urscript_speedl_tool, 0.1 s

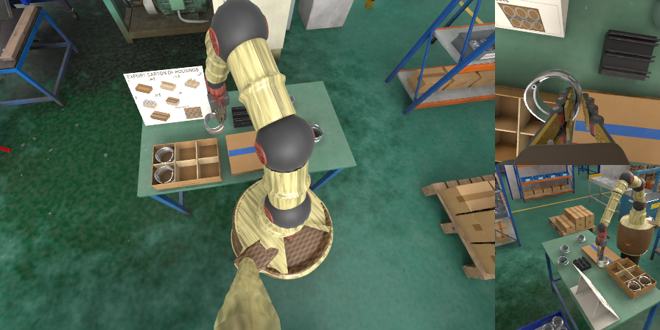R -136 844 627, -3 100 5, 94 1 33, 15. Base. Camera 1021, 0 92 39, 100 0 0

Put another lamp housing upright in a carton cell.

speedl(in_tool([-0.189, -0.146, -0.010, 0.02, 0.08, -0.66]), a=5)
rq_move(254)
set_base([0.000, 0.000, 0.00])
